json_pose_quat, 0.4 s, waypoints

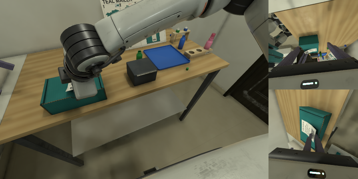R 467 97 105, 51 37 -77, -82 -6 -57, 13. L 543 323 143, 6 -70 -72, 100 8 0, 128. Base. Head -17 49. Camera 145 -23 402, 63 -19 -75, -29 -96 0
{"right": {"position": [0.467, 0.097, 0.105], "rotation": [0.325, -0.724, 0.602, -0.085], "gripper": 0.013}, "left": {"position": [0.543, 0.323, 0.143], "rotation": [0.277, 0.628, 0.681, -0.255], "gripper": 0.128}, "base": [0.000, 0.000, 0.000], "head": [-0.299, 0.851]}

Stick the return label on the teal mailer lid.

{"right": {"position": [0.453, 0.096, 0.118], "rotation": [0.324, -0.724, 0.603, -0.085]}}
